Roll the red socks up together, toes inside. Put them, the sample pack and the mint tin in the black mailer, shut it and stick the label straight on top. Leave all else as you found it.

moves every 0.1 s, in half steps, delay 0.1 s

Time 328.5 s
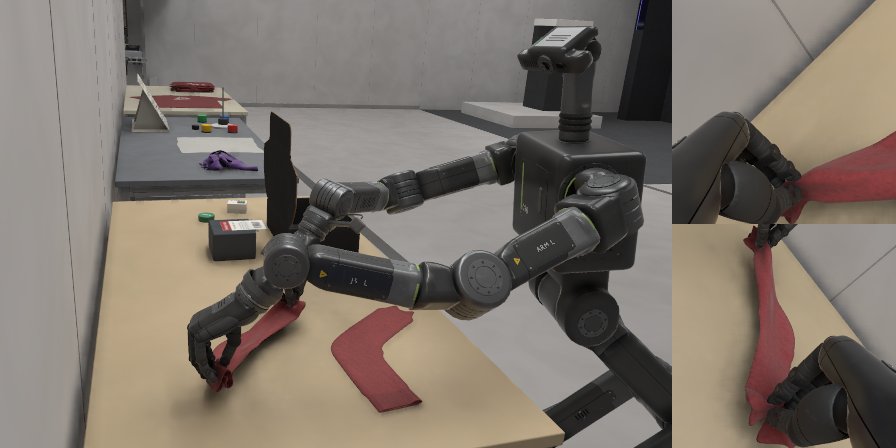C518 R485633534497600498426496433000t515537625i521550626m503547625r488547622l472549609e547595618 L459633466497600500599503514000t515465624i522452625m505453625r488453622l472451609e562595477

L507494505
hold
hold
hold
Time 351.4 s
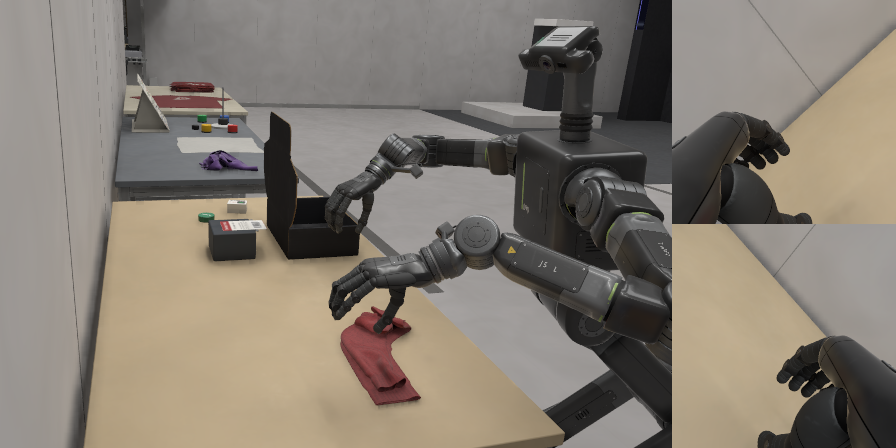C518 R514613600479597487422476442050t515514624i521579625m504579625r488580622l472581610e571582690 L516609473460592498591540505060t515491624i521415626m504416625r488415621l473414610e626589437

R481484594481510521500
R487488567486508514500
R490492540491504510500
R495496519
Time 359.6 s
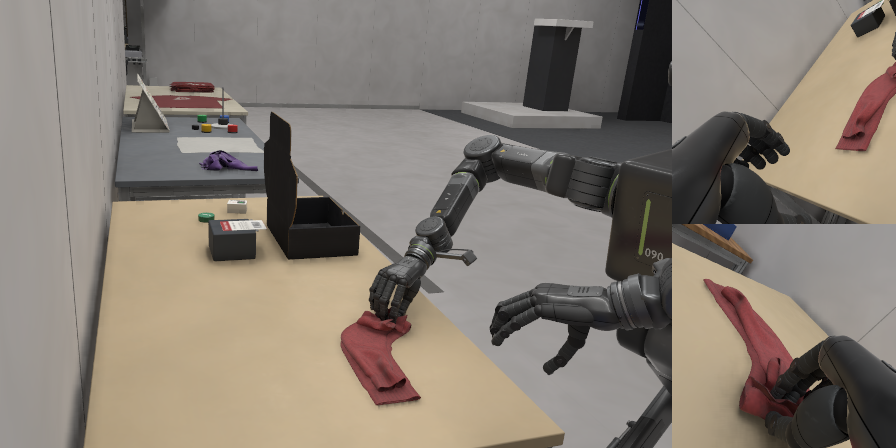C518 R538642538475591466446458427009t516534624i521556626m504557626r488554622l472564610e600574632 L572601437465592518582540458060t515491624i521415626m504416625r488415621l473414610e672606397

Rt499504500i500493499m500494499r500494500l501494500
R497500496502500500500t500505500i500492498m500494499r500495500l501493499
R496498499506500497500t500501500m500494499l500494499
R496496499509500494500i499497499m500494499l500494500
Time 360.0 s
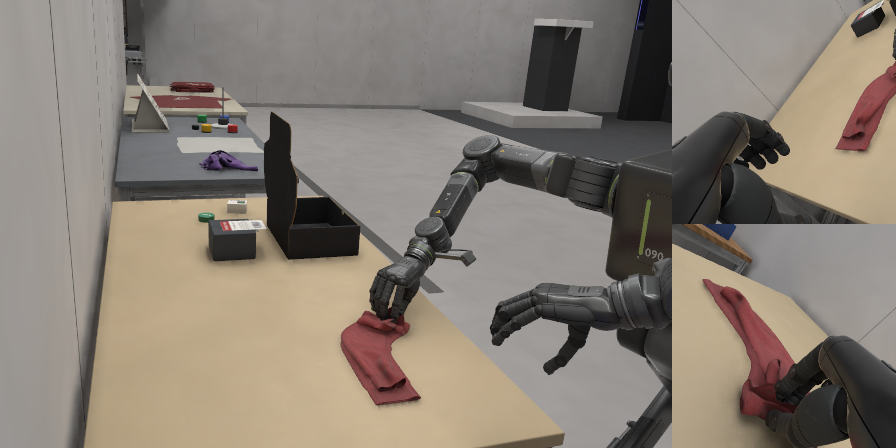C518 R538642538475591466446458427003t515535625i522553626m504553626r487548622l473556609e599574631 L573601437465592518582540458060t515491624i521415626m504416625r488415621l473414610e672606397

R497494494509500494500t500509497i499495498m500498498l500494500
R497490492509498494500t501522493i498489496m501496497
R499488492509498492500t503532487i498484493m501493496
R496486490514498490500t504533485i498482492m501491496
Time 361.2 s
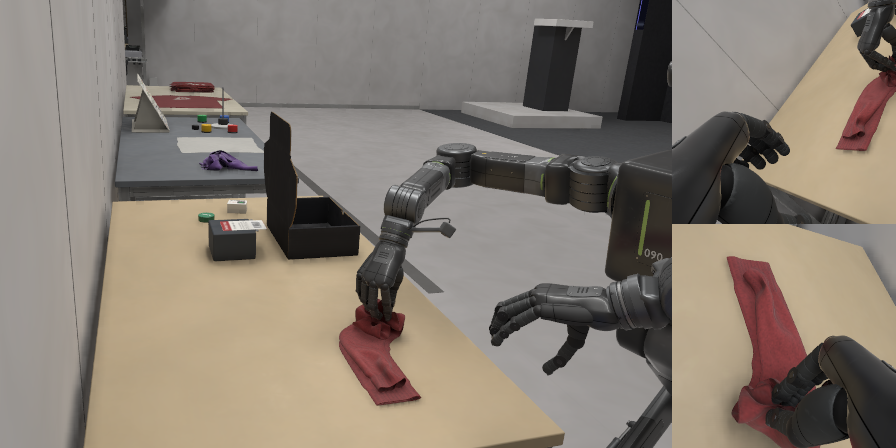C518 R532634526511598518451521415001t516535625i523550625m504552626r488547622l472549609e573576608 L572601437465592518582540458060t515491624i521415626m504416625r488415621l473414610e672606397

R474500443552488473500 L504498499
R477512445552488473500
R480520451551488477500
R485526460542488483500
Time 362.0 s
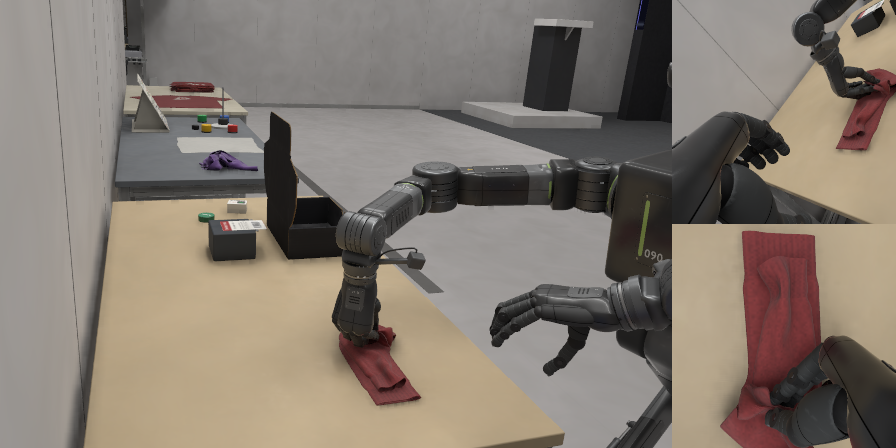C518 R526639514526574562472567431000t516535625i523550625m505551626r488547622l472549609e558578567 L572601436465592518582540458060t515491624i521415626m504416625r488415621l473414610e672606397

hold
hold
hold
R502498500
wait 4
Rt503534485i496484493m499491495l500501500
R502496498t501519492i498496498m499502498r499508501l497509502
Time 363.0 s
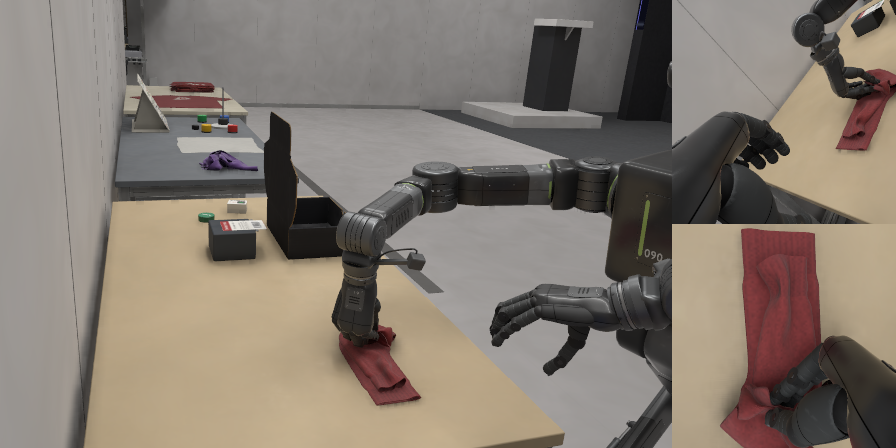C518 R526639514526574562471567432000t516535625i523550625m505551626r488547622l472549609e558578567 L572601437465592518582540458060t515491624i521415626m504416625r488415621l473414610e672606397

R502494498t499495498i500516501m499516500r498525501l497521503
R499492496t499477500i500531501m500528501r498532500l499527501
R499490494t500473500i499528499m500523500r500524499l503524498
R499488492t500481500i498515498r502511499
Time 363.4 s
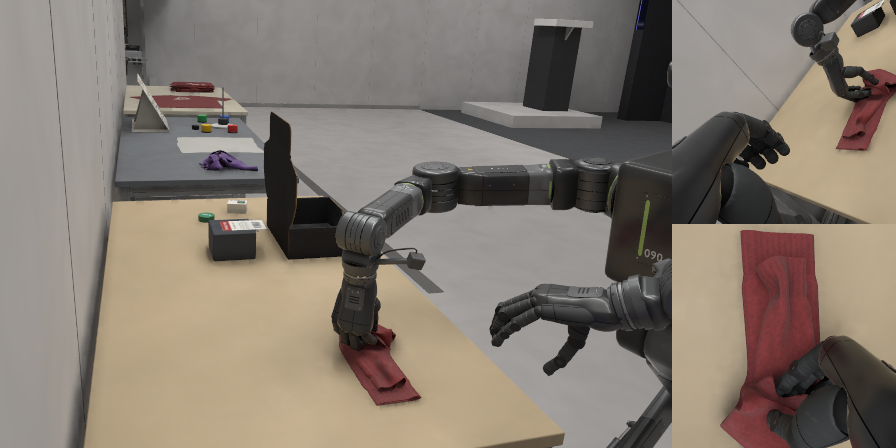C518 R525638513526574562471567432020t515530624i523564627m504566626r486569623l469569612e558578566 L572601437465592518582540458060t515491624i521415626m504416625r488415621l473414610e672606397

R498484488t500494499i499506498m500506499r502504499l502507498
R496478487496500501500i500503500
R496466487487500506500i500502500
R499460492476502512500r500501500
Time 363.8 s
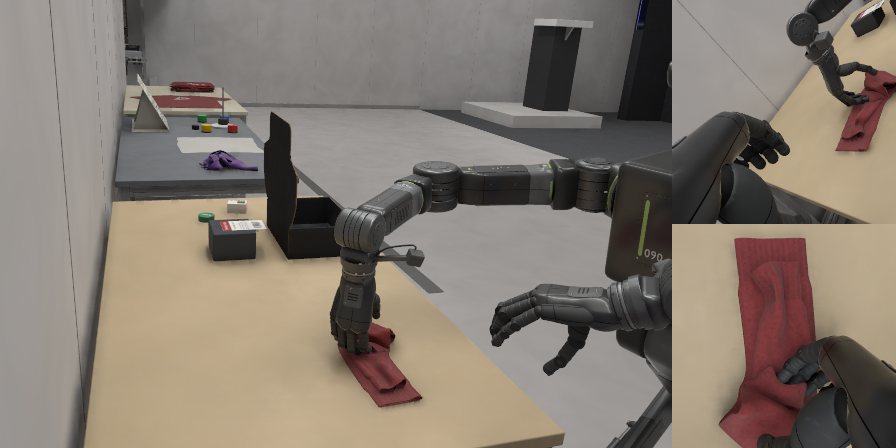C518 R524636511526575561471567431054t515512624i521581625m504581625r488581621l473583609e558577564 L572601437465592518582540458060t515491624i521415626m504416625r488415621l473414610e672606397

R501462506462502518500
R506470521451504522500e522496618
R508482537445504525500
R513490544443504526500
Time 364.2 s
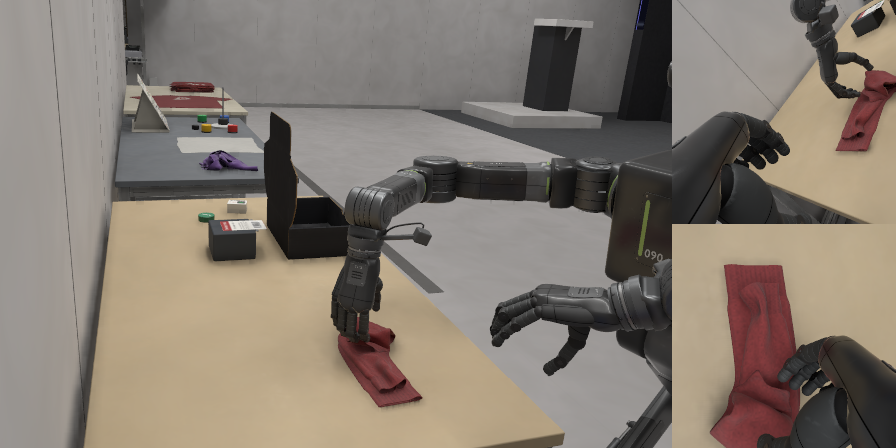C518 R524629511516591539463542417055t515512624i521581625m504581625r488582621l473584609e562575585 L572601437465592518582540458060t515491624i521415626m504416625r488415621l473414610e672606397

R514496548443504526500
R514496548443506526500
R514500548443506526500
R514504546443504524500
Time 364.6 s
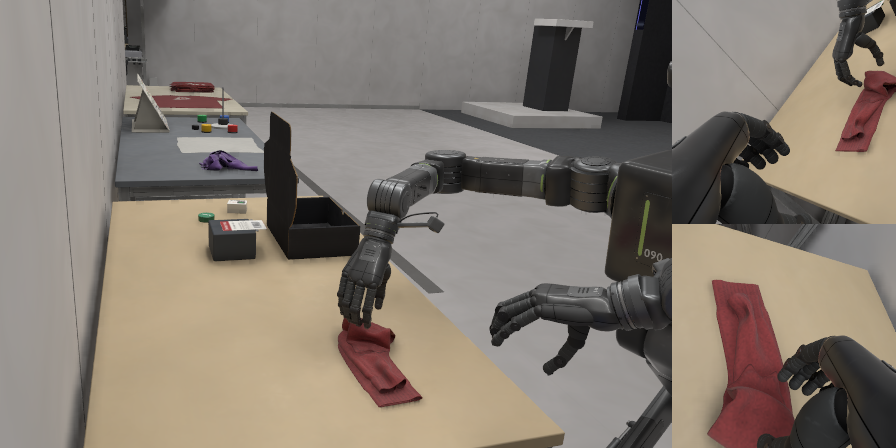C518 R525629518502600507457507410055t515512624i521581625m504581625r488582621l473584609e571577605 L572601437465592518582540458060t515491624i521415626m504416625r488415621l473414610e672606397

R513518544447502523500
R512530538453502520500
R510536527464502516500
R503530520476504512500
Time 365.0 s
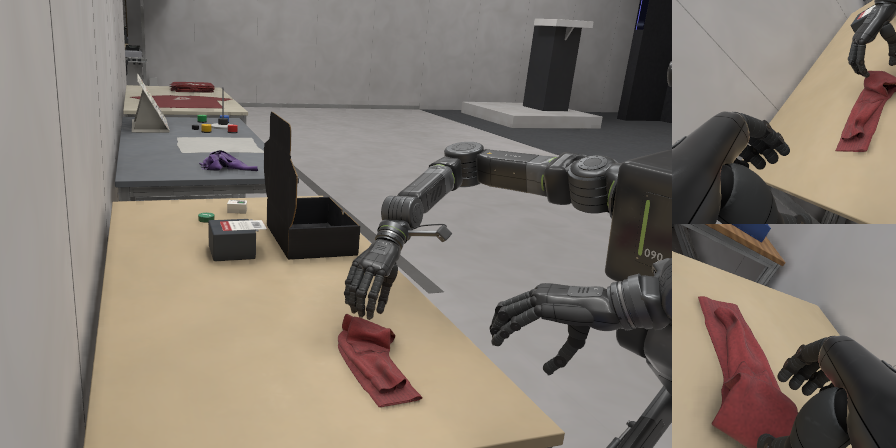C518 R527633526485594470457466416055t515512624i521581625m504581625r488582621l473584609e587575623 L572601437465592518582540458060t515491624i521415626m504416625r488415621l473414610e672606397

R500518510487504506500
R499506506494502503500
hold
hold
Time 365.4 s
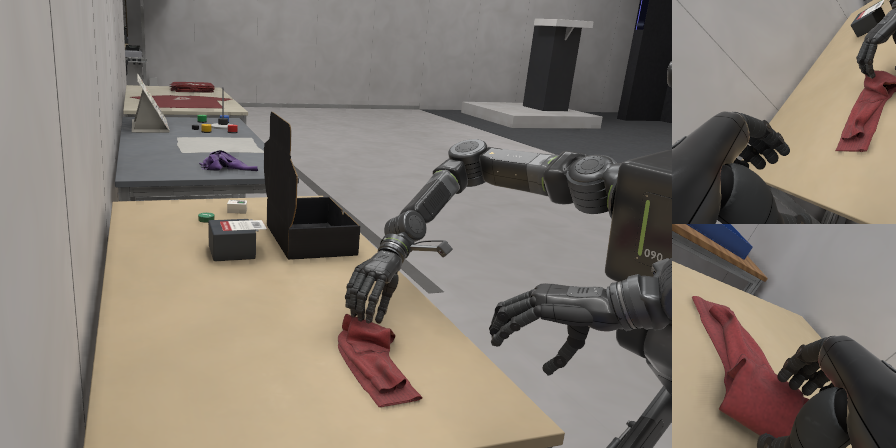C518 R527636528481591462457458420055t515512624i521581625m504581625r488582621l473584609e588576624 L572601437465592518582540458060t515491624i521415626m504416625r488415621l473414610e672606397

hold
R502504498t500506500i500495500m500495500r500495500l500494500
R502512498
R502520498i500495500m500495500r500495500l500494500
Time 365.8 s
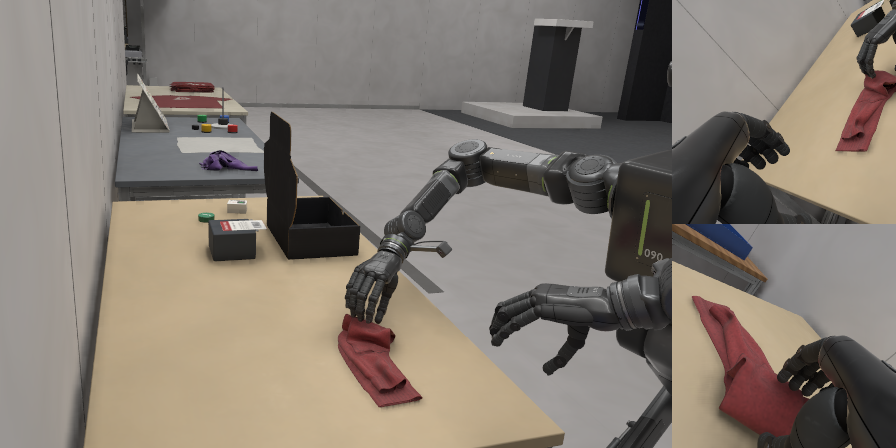C518 R527637528481591462458458420049t515515624i521579625m504579625r488579622l473580609e588576624 L572601437465592518582540458060t515491624i521415626m504416625r488415621l473414610e672606397

R502522498t500504500i500495500m500495500r500495500l500494500
R502518498t500503500i500495500m500495500r500495500l500494500
R501510496t500503500i500496500m500495500r500495500l500494500
R501502496t500503500i500496500m500495500r500495500l500494500
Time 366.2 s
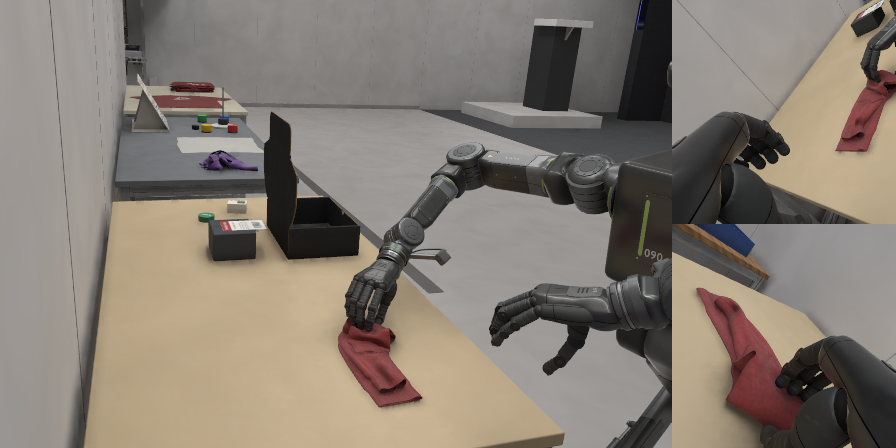C518 R527641527481591462458458420038t515520624i521572625m504573625r488573622l472573609e587578623 L572601437465592518582540458060t515491624i521415626m504416625r488415621l473414610e672606397

Rt500503500i500496500m500495500r500495500l500495500
R501500496t500503500i500496500m500495500r500495500l500495500
R501500496t500503500i500496500m500495500r500495500l500495500
R499500494t500503500i500496500m500495500r500495500l500495500
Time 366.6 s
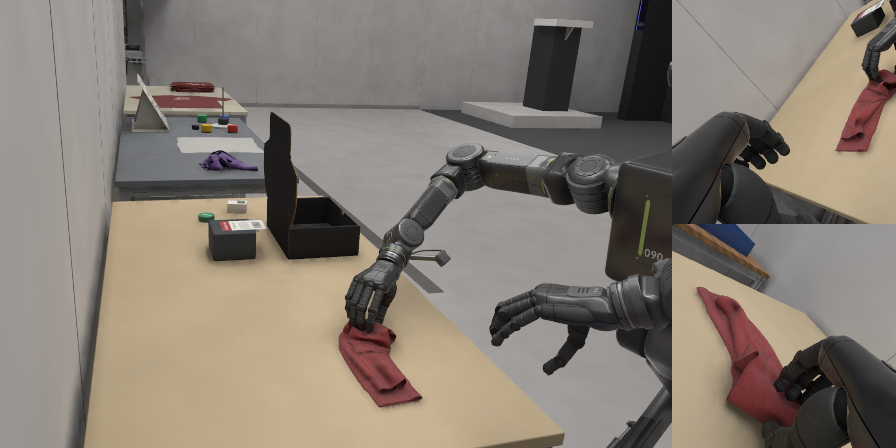C518 R526642527481591462458458420027t515524624i521567625m504566625r488566622l472565609e587578622 L572601437465592518582540458060t515491624i521415626m504416625r488415621l473414610e672606397

Rt500503500i500496500m500495500r500495500l500496500
R501500496t500503500i500495500m500495500r500495500l500496500
R501500496t500503500i500495500m500495500r500495500l500496500
Rt500504501i500495500m500494500r500495500l500496500
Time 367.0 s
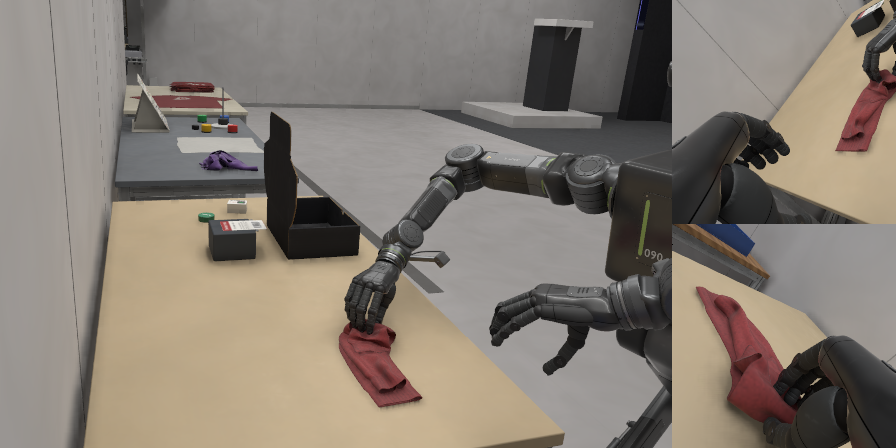C518 R526642526481591462458458420020t515527624i521563625m504561626r488561622l472560609e586578622 L572601437465592518582540458060t515491624i521415626m504416625r488415621l473414610e672606397

R501498496i500495500m500494500r500495500l500495500
R501500496t499505500i500494500m500494499r500495500l500495500
R501500496t499507500i500494500m500493499r500495500l501495500
R499500496t500508499i500493499m500493499r500494500l501495500
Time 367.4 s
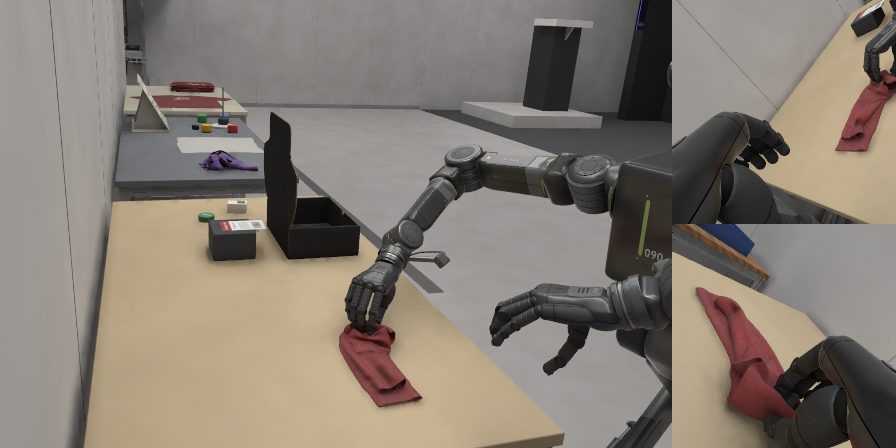C518 R526642525480591462458457420013t515530625i521558626m504557626r487555622l472554609e586579621 L572601437465592518582540458060t515491624i521415626m504416625r488415621l473414610e672606397

R501500496502500500500t500508499i500492499m500493499r500494500l500495500
R503498493506496497500t500504499i500492499m501498499r500494500l500497500
R503492491513490494500t500506498i500496498m501496498r500496499e486490488
R500482486525482490500t501518495i499490496m501493497e476486480
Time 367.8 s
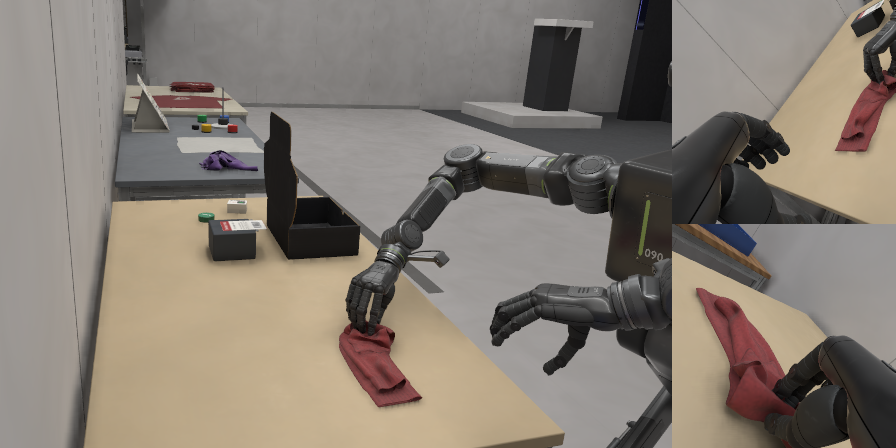C518 R526641524483592465459461418008t515531625i522553627m504554626r487548622l472549609e585578620 L572601437465592518582540458060t515491624i521415626m504416625r488415621l473414610e672606397

R499470480536474486500t502529490i498486494m500490496
R499466472544472485500t504536485i498484492m501489495
R500464465546470486500t504537484i499484492
R501466459547470488500i498484492
